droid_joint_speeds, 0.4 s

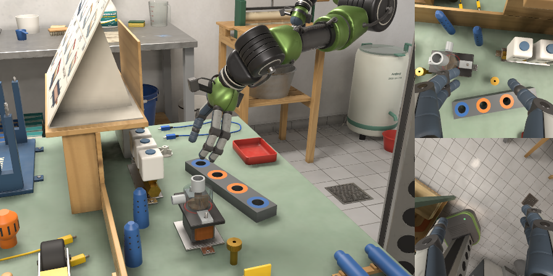R joints 55 -7 100 37 -111 53, 326 -443 172, 16 -6 -99, -24 -97 2, 126, tips 0 -75 146, 12 74 147, -12 74 147. L joints 56 -3 91 44 -82 56, 392 522 151, 32 28 -90, 59 -81 -4, 85, tips 0 52 145, 12 -50 147, -12 -50 147. Torso joints 845. Base. Camera 121 1376 548, 27 -88 -39, -96 -29 1

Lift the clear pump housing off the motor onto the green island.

[0.00, 0.00, 0.00, 0.00, 0.00, 0.00, 0.00, 0.000, 0.000, 0.000, 0.000, 0.000, 0.000, 0.000, 0.000, 0.000, 0.70, 0.31, -0.63, 0.40, -0.54, -1.52, 0.32, 0.000, 0.000, 0.000, 0.000, 0.000, 0.000, 0.000, 0.000, 0.000, 0.000, 0.000, 0.000, 0.000]
